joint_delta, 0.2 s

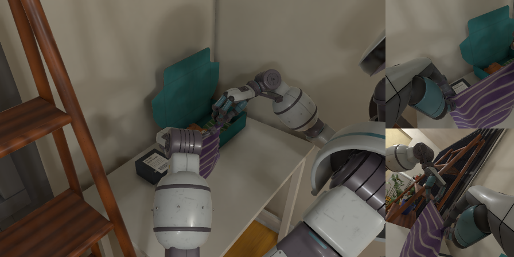R joints 41 24 -9 120 83 -70 -34, 611 -42 305, 21 60 -77, 24 74 63, 0, tips 22 53 151, 31 70 154, 6 65 152. L joints 42 48 -13 133 49 -78 40, 611 201 290, 13 -30 -95, -97 15 -18, 0, tips 22 -51 152, 30 -67 154, 6 -61 153. Torso joints 496. Base. Camera 7 776 999, 55 -60 -58, -74 -67 -1

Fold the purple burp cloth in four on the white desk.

R491498503495505506487500t502516494i499486494m500498499 L516501484517461471518500t502480492i499514494m500504497 B500500500
